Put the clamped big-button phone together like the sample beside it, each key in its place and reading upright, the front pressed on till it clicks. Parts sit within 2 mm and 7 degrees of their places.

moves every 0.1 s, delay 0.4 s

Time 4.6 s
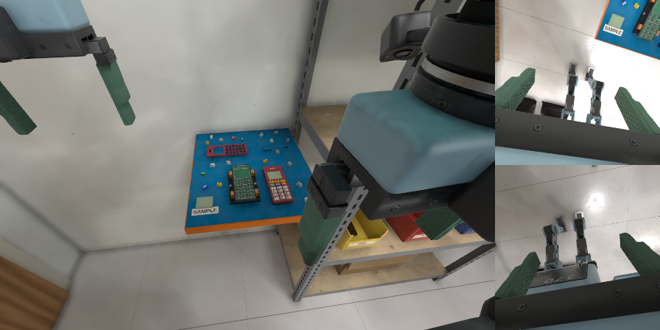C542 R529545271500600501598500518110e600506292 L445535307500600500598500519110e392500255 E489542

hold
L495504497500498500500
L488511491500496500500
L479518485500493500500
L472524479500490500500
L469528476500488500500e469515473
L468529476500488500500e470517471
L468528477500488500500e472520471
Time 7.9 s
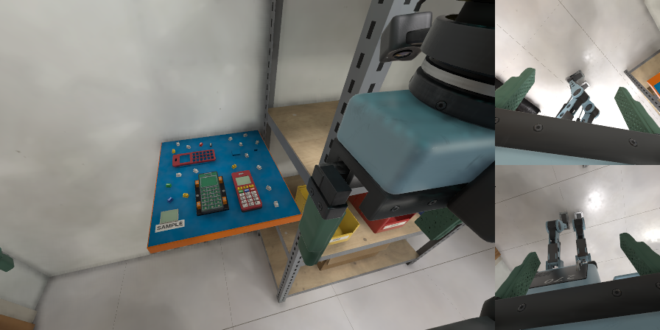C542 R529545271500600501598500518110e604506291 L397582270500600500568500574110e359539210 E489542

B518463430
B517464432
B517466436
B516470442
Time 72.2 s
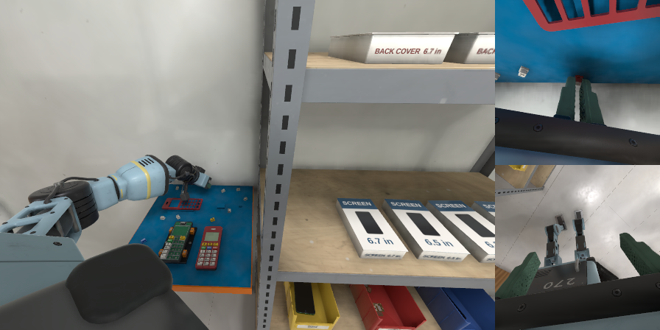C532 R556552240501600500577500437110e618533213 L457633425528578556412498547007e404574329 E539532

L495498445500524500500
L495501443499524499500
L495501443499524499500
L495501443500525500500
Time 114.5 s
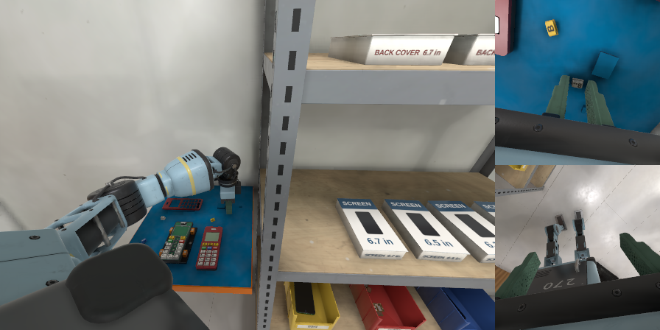C532 R557552240501600500577500437110e618533213 L483636389499600502494498600023e426580336 E539532

hold
hold
L500496500
L500488500500500500497
L496480495500495500500
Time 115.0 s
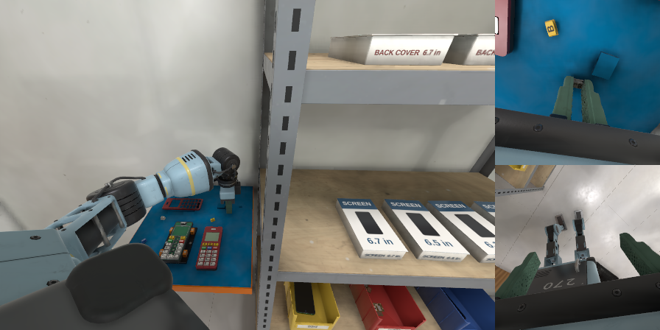C532 R557552240501600500577500437110e618533213 L483636389500600502494498600013e426581336 E539532

L488476485500487500500
L479480474500477500500
L471491463499469500500e456487487
L467499458499464500500
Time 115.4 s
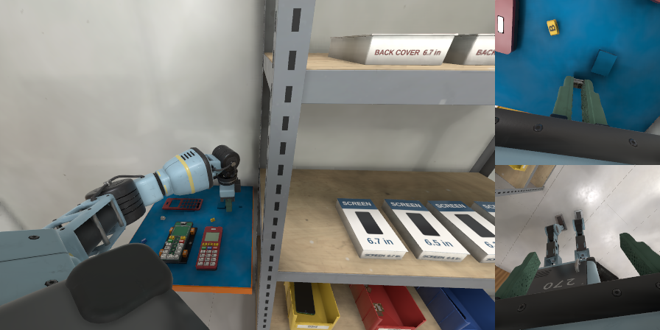C532 R556552240501600500577500437110e618533213 L482631388500600502491498600013e424579336 E539532

L466500456499462500500
L467499456499462500500
L467500456500462500500
L466501456500462500500
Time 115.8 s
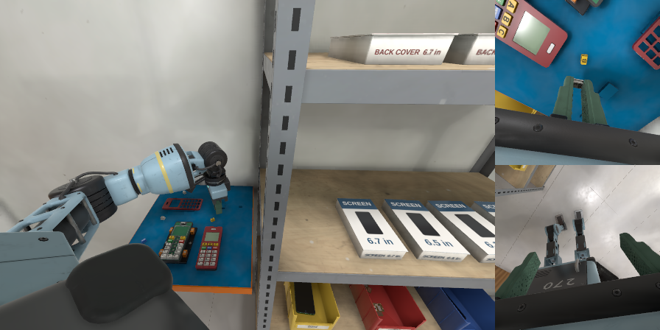C532 R556552240501600500577500437110e618533213 L471626373499600502450498587013e406573331 E539532

L466501456499462500500
L470501460499466500500
L476500468499473500500
L484500480499482499500
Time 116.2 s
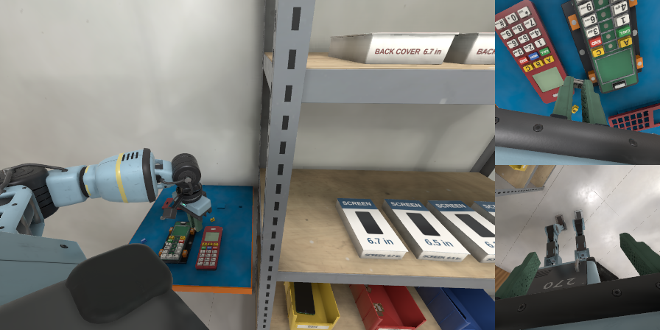C532 R556552240501600500577500437110e618533213 L456626354498600502411498546013e388558321 E539532

L493500492
L499500499500498500500
L500500500
hold
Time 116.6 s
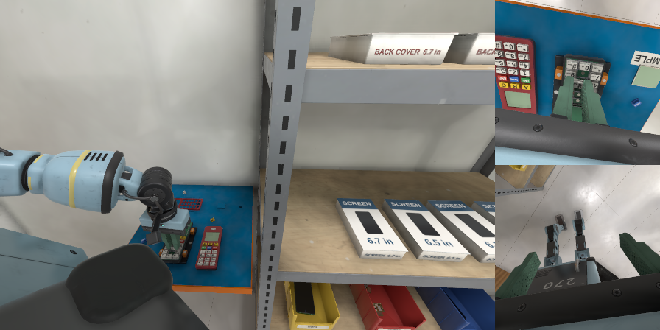C532 R556552240501600500577500437110e618533213 L445626340499600501400499506013e381540312 E539532

L500503500
L500507500
L500508501
L500506501
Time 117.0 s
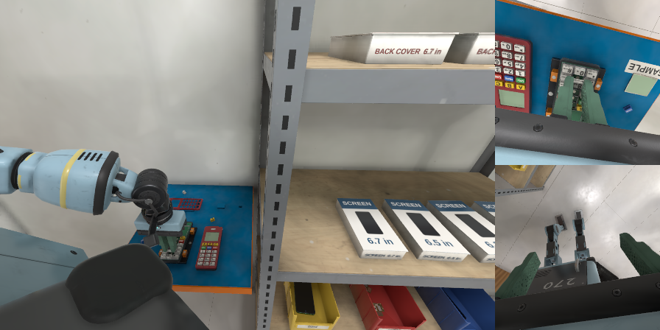C532 R556552240501600500577500437110e618533213 L445626340499600501400499504013e381539312 E539532

L500503500
hold
hold
L500501500500500500510
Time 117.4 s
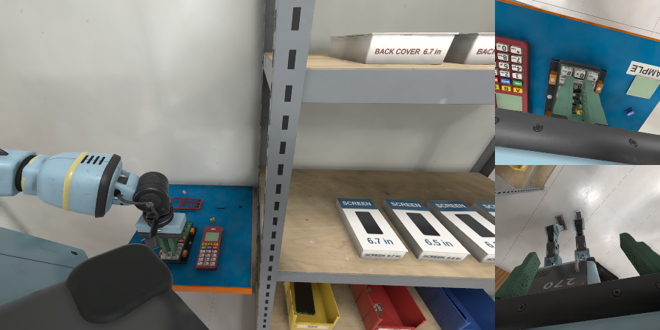C532 R556552240501600500577500437110e618533213 L445628340499600501400499504013e381541313 E539532

hold
hold
hold
L501497500
L501491500
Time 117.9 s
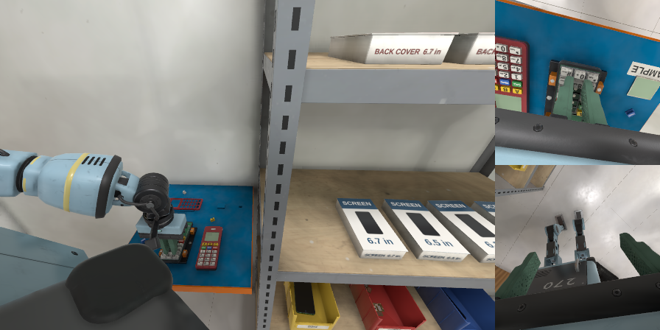C532 R556552240501600500577500437110e618533213 L445629340499600501400499504022e381541313 E539532

L499489508499494500500
L497494520498482500500
L495499535497469500500
L493500548497457499500
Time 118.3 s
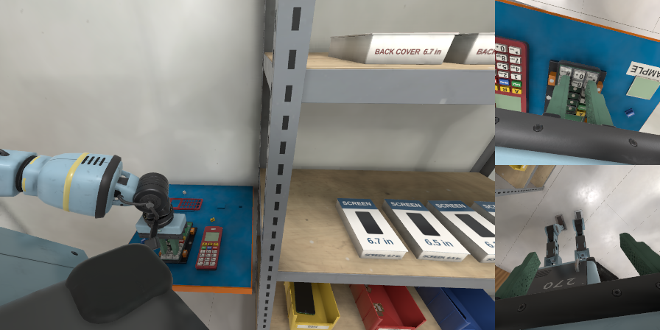C532 R556552240501600500577499437110e618533213 L445628340499600501400499504023e381540312 E539532

L493500556497450498500
L492500558497448497500
L492500557497448497500
L492500557498448497500
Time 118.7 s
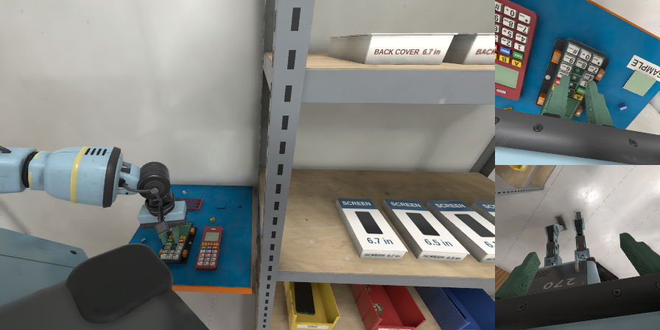C532 R556552240501600500577500437110e618533213 L443625351499600497405499470023e383545315 E539532

L492500558499448496500e520526515
L492500558500449496500e524522517
L492501558502449496500
L492505558502448497500
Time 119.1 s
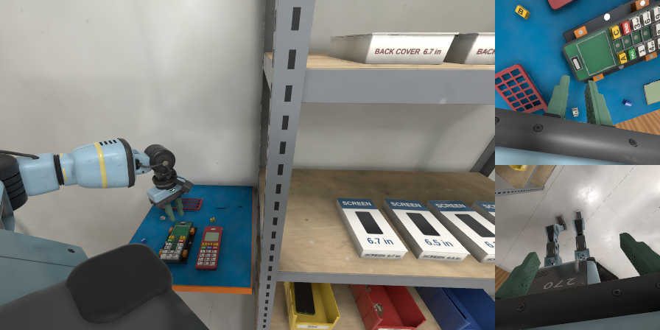C532 R556552240501600500577500437110e618533213 L440625376508600495454499411023e389559321 E539532

L492509553503453497500
L495517542503463498500
L496516527503476500500
L498508512502490500500
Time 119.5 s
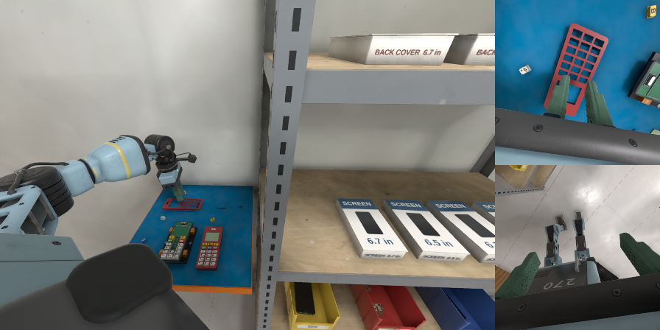C532 R556552240501600500577500437110e618533213 L436626401516599504530499405023e401568329 E539532

hold
L499500501501500501500
hold
hold
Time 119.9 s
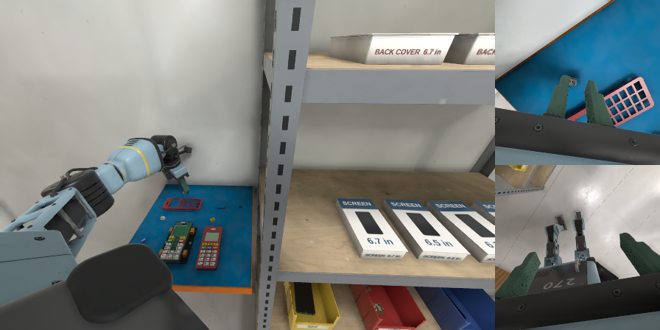C532 R556552240501600500577499437110e618533213 L434631416514598514571499430023e411572333 E539532

hold
L500505500
L500509500
L500509500
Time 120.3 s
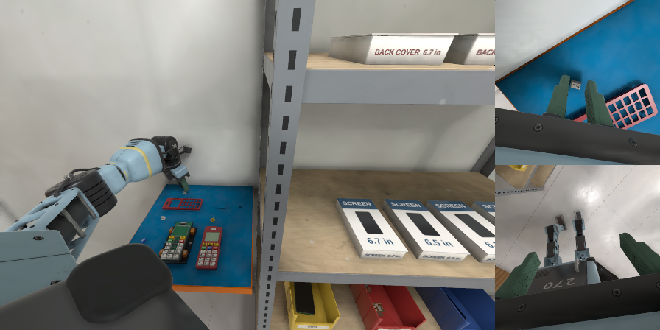C532 R556552240501600500577500437110e618533213 L434631417514598515572500430023e411572334 E539532

L500506500
hold
hold
hold
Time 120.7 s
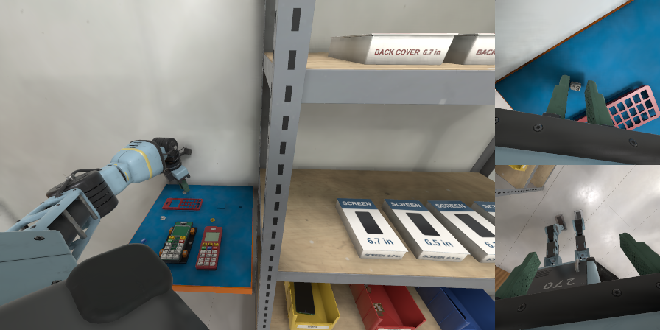C532 R556552240501600500577500437110e618533213 L434634417514598515571500430023e412574334 E539532

L500500501500500500488
hold
hold
L500500499500500500497
L500496499
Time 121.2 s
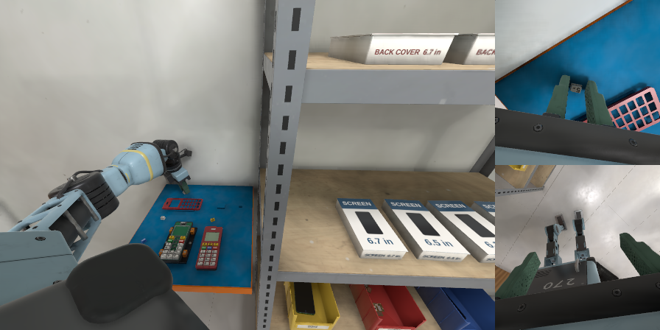C532 R556552240501600500577500437110e618533213 L434635417514598515571500430023e412574334 E539532

L500488500
L501480494500506500500
L503476481500518500500
L505480465500531500500
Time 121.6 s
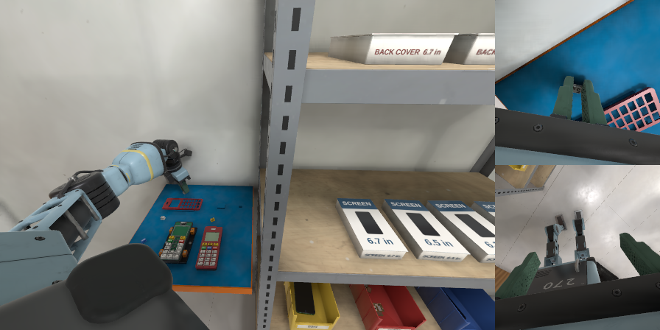C532 R556552240501600500577500437110e618533213 L434635417514598515571500430013e412574333 E539532

L506490452499543500500
L508498445499551500500
L509501443499553499500
L509501442499553499500
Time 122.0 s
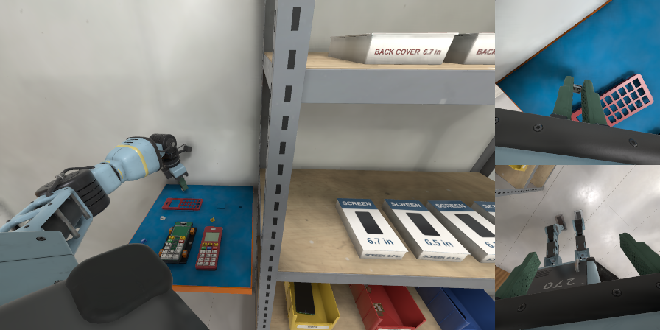C532 R556552240501600500577500437110e618533213 L435626411516598512557501418013e402569330 E539532

L508500442499553500500
L508500442499552500500
L508501442499552500500
L508501443499553500500
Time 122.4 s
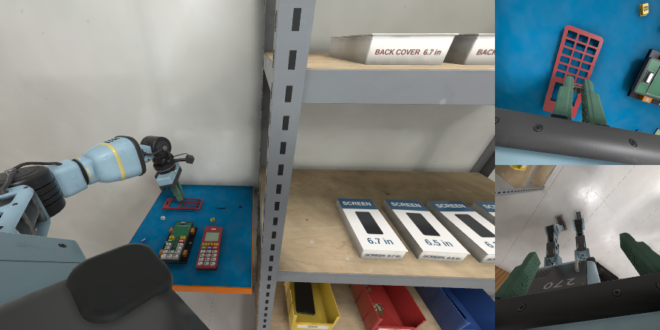C532 R556552240501600500577500437110e618533213 L438625388519598498486500401013e390560322 E539532

L508500443498553500500
L507500448498547500500
L506500459499537499500
L504500474499524499500
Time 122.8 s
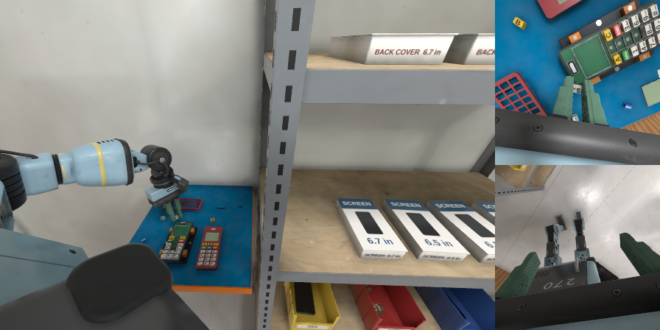C532 R556552240501600500577499437110e618533213 L442625363511598485420499440013e385550317 E539532

L501501489500511500500
L500501498
hold
hold
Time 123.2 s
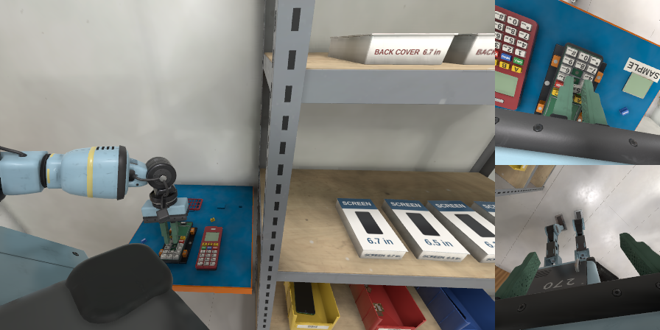C532 R556552240501600500577499437110e618533213 L445625342499598480400499500013e383546316 E539532

L501504500
L501507500
L500507501
L500505501
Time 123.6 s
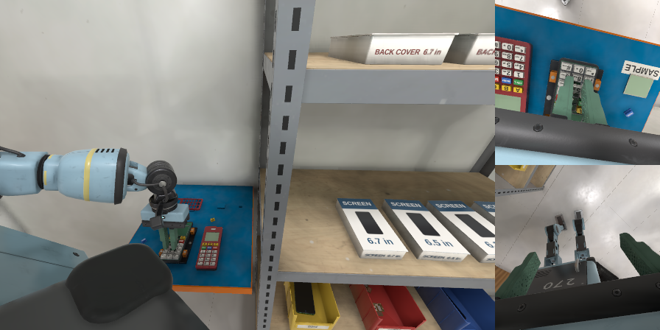C532 R556552240501600500577500437110e618533213 L445625341497598480400498505013e383546316 E539532

hold
hold
hold
L500500500500500500510
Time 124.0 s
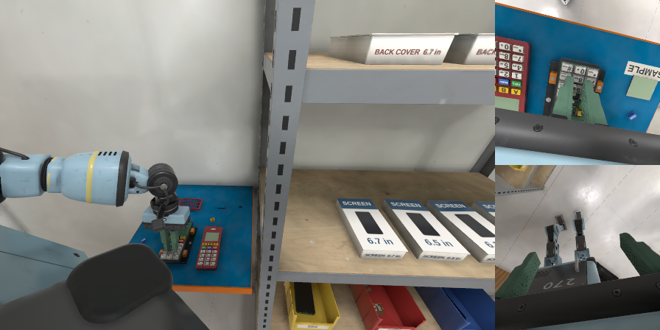C532 R556552240501600500577500437110e618533213 L445628341498598480400498505013e384548316 E539532

hold
hold
L500501500
L500497500
L500490500
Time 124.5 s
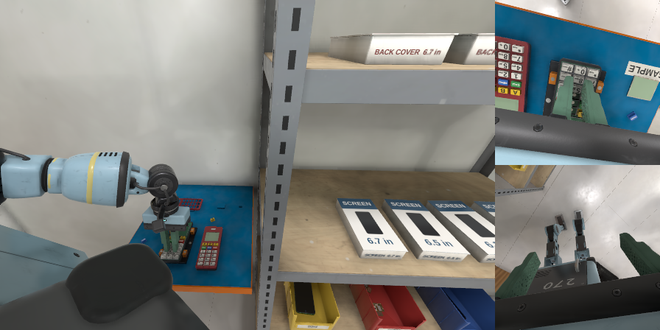C532 R556552240501600500577500437110e618533213 L445628341498598480400499505023e384548316 E539532

L497489506
L491494515502502500500
L485499525504503500500
L479500535505504499500
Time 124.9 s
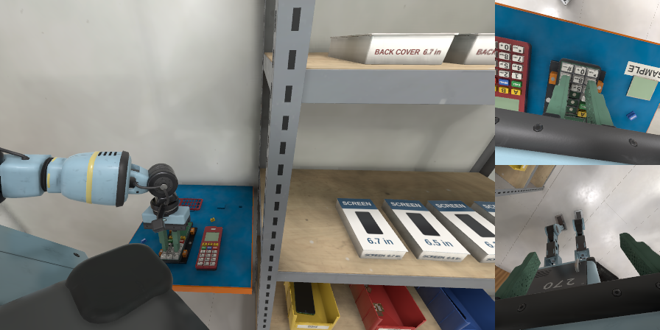C532 R556552240501600500577499437110e618533213 L445626341498598480400499505023e384547316 E539532

L476500541506505499500
L475500542507505499500
L476503542507505500500
L476507543507505500500
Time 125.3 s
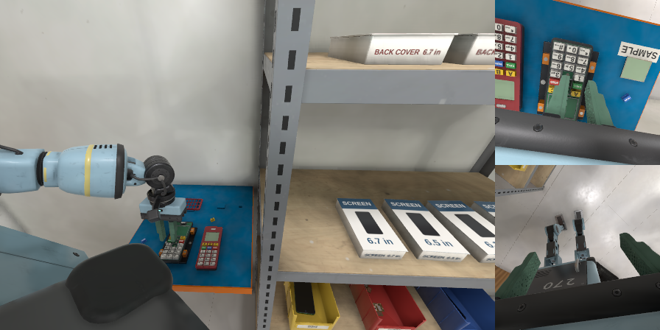C532 R556552240501600500577500437110e618533213 L439625352498599485400499509023e383545315 E539532

L478513538507505499500
L482518530506504499500
L489517519
L496509508501501500500
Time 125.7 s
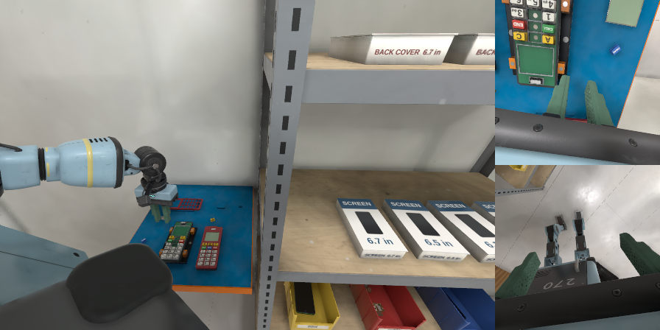C532 R556552240501600500577500437110e618533213 L428626370498600495401499516023e384547316 E539532

hold
hold
hold
L500505500
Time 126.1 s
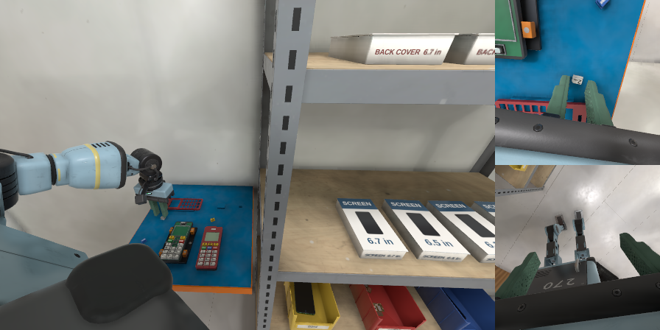C532 R556552240501600500577500437110e618533213 L423632379499600500402499520023e385552318 E539532

L500510500
L500509500
L500505500
L501503500
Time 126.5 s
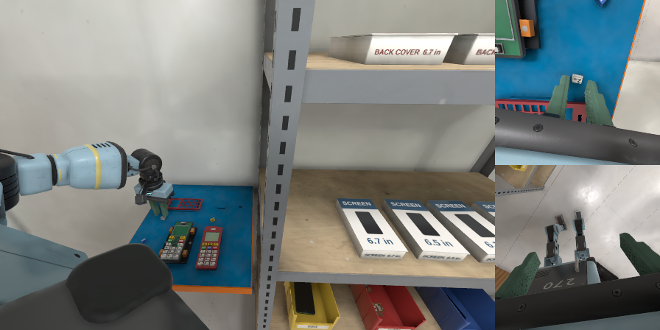C532 R556552240501600500577500437110e618533213 L423633379499600500402499520023e385552318 E539532

hold
hold
hold
L500499500500500500488
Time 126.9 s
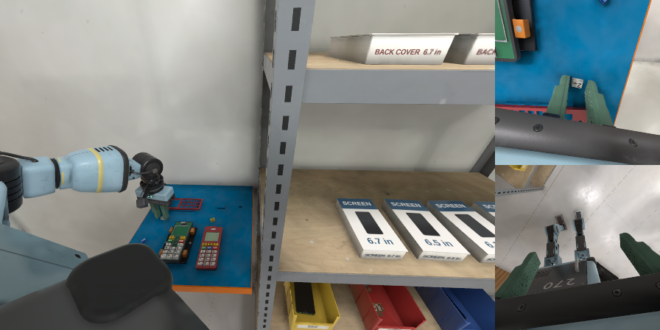C532 R556552240501600500577500437110e618533213 L423635379499600500402499520023e385554318 E539532

hold
L500500500
L500500500500500500497
L500496500
L500488500
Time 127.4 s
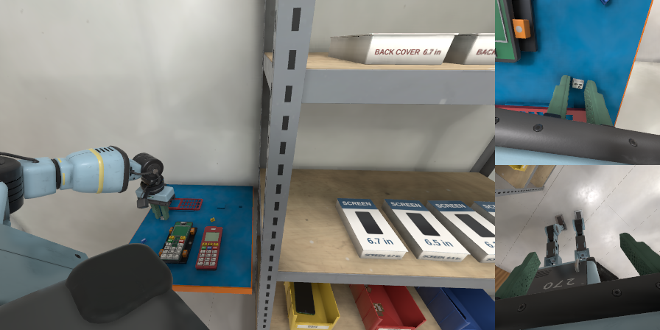C532 R556552240501600500577500437110e618533213 L423635379499600500402499520013e385554318 E539532

L504480494500499500500
L511476483500498500500
L520481470500496500500e492480490
L527491459500494500500
L531498453500493500500
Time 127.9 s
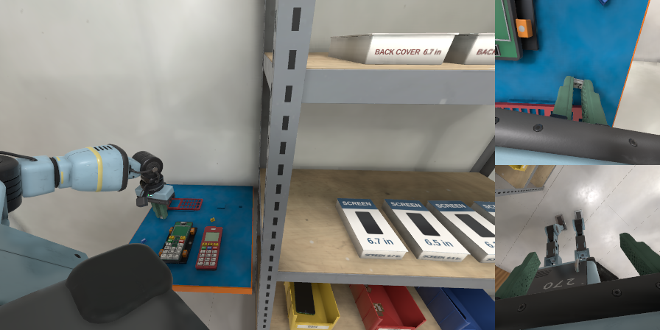C532 R556552240501600500577499437110e618533213 L423632379499600500402499520013e385551317 E539532

L532501451500493500500
L529501457500494499500
L523501466499496499500
L515500478499497500500
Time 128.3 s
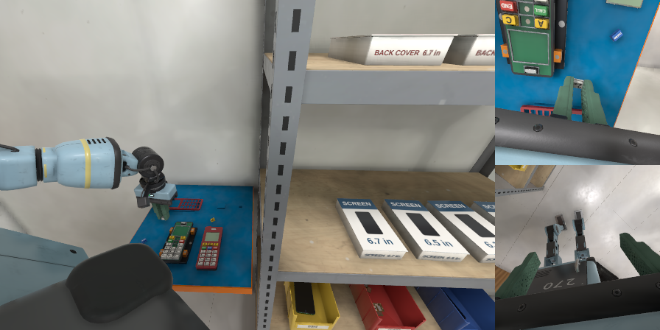C532 R557552240501600500577499437110e618533213 L433626365498600501401498513013e382543314 E539532

L507500490
hold
hold
L500504501
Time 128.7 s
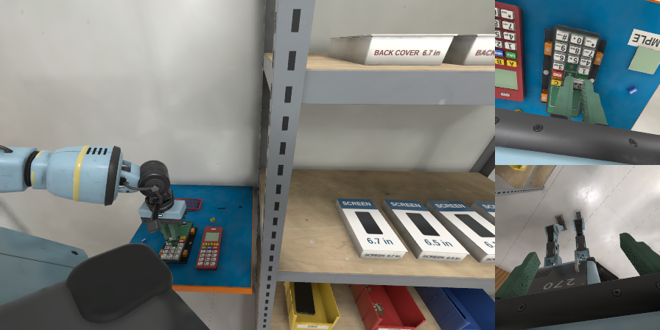C532 R557552240501600500577499437110e618533213 L444626348499600501400499505013e382542314 E539532

L500508500
L500508500
L500505500
hold
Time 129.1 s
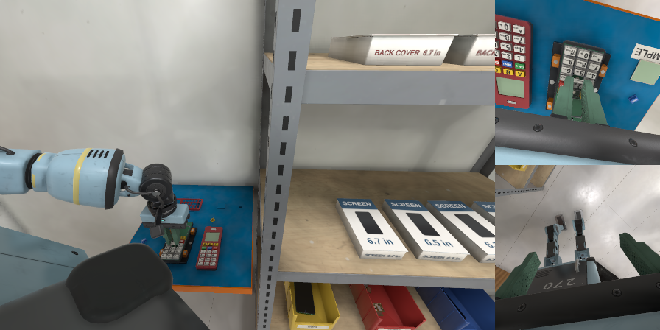C532 R557552240501600500577500437110e618533213 L445626346499600501400499504013e382543314 E539532

hold
L500500500500500500510
hold
hold
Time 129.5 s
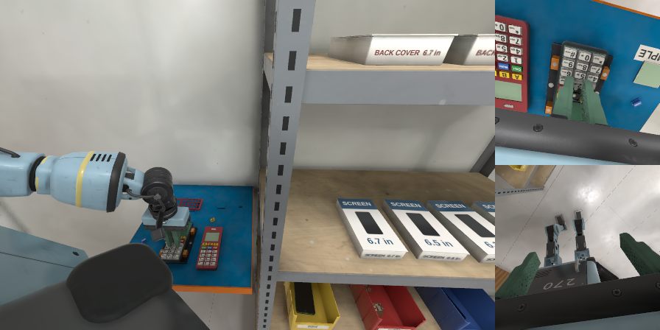C532 R557552240501600500577500437110e618533213 L445629346499600501400499504013e383544315 E539532

hold
hold
L500494500
L499488500500502500500
